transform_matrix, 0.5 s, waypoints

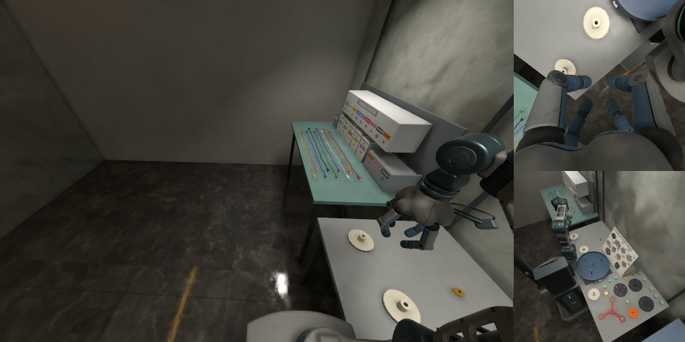R 307 -235 329, 0 0 -100, 0 100 0, 44, tips 0 -32 157, 31 0 157, 0 31 157, -31 0 157. Base. Head 0 38. Camera 26 164 763, 79 1 -61, 1 -100 0
matrix: -1.000 0.000 0.000 0.307 0.000 1.000 0.001 -0.235 0.000 0.001 -1.000 0.329; gripper: 0.044; thumb: 0.000 -0.032 0.157; index: 0.031 0.000 0.157; middle: 0.000 0.031 0.157; ring: -0.031 0.000 0.157
base: 0.000 0.000 0.000
head: 0.007 0.660

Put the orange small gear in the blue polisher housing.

matrix: -1.000 0.000 0.000 0.307 0.000 1.000 0.000 -0.235 0.000 0.000 -1.000 0.329
base: -0.008 0.000 -0.001
